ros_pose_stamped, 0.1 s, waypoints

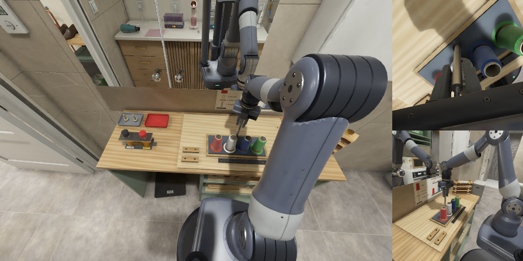R 510 60 162, 0 0 -100, -25 -97 0, 20. Base. Camera 13 171 718, 58 14 -80, 23 -97 0
pose: {position: {x: 0.5105, y: 0.0599, z: 0.1615}, orientation: {x: -0.992, y: 0.126, z: 0.002, w: 0.001}}
gripper: {position: 0.0204}
base: {forward: 0.0000, left: 0.0000, turn_left: 0.000}

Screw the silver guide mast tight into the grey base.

pose: {position: {x: 0.5103, y: 0.0603, z: 0.1609}, orientation: {x: -0.965, y: 0.263, z: 0.002, w: 0.001}}
gripper: {position: 0.0000}
base: {forward: -0.0001, left: 0.0001, turn_left: 0.000}
